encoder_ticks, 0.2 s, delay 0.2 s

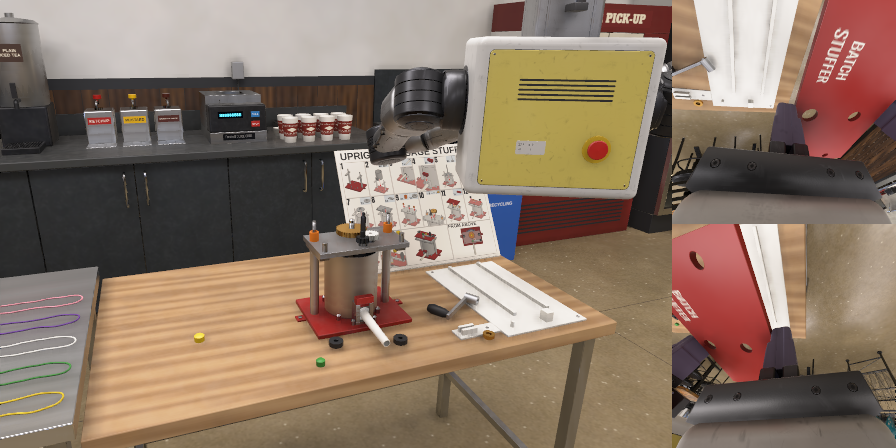R joints 108 43 -122 122 102 -58 -140, 412 -159 311, -11 19 -98, 48 -85 -22, 0. L joints 65 15 -78 129 63 -100 -44, 327 -36 309, 12 -20 -97, 49 -84 23, 0. Torso joints 435. Base. Camera -1017 287 631, 94 10 -33, 11 -99 1
3278,2540,660,3434,3207,1384,456,0,2784,2220,1162,3515,2768,912,1547,0,435,0,0,2048

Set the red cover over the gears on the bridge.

3274,2538,663,3440,3209,1393,461,0,2784,2218,1166,3512,2760,923,1542,0,435,0,0,2055
